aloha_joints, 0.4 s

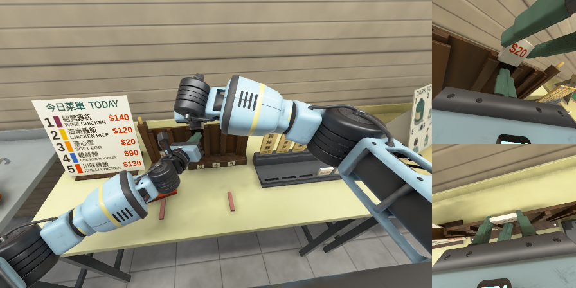R joints 106 9 -82 82 -136 83 72, 643 6 1028, 67 0 -75, 0 -100 0, 51. L joints 69 25 -68 97 -22 -37 -86, 633 5 965, 88 -46 -10, -40 -85 34, 0. Torso joints 447. Base. Head -7 44. Camera 172 -9 1364, 71 -8 -69, -11 -99 0
[1.208, 0.428, -1.194, 1.691, -0.382, -0.650, -1.496, 0.00, 1.852, 0.164, -1.433, 1.435, -2.376, 1.443, 1.264, 0.46, 0.447, 0.000, 0.000, 0.000, -0.114, 0.768]

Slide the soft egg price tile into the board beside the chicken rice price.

[1.208, 0.428, -1.194, 1.691, -0.382, -0.650, -1.496, 0.00, 1.831, 0.164, -1.445, 1.434, -2.396, 1.428, 1.274, 0.60, 0.447, 0.000, 0.000, 0.000, -0.114, 0.768]
